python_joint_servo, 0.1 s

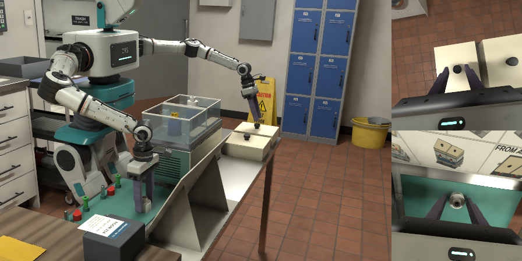R joints 77 62 -104 86 85 -64 28, 459 -404 24, 1 0 -100, -2 -100 0, 62. L joints 89 51 -110 55 101 -53 1, 635 481 118, 34 -1 -94, -2 -100 0, 50. Torso joints 360. Base. Camera 1041 -1440 687, -34 88 -32, 93 37 3
right.servo_j([1.343, 1.078, -1.822, 1.503, 1.483, -1.109, 0.483])
right.gripper.move(0.062)
left.servo_j([1.547, 0.896, -1.913, 0.955, 1.768, -0.918, 0.012])
left.gripper.move(0.050)
torso.move(0.360)
base.move(0.000, 0.000, 0.000)

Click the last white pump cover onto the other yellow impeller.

right.servo_j([1.344, 1.079, -1.821, 1.504, 1.483, -1.110, 0.483])
right.gripper.move(0.030)
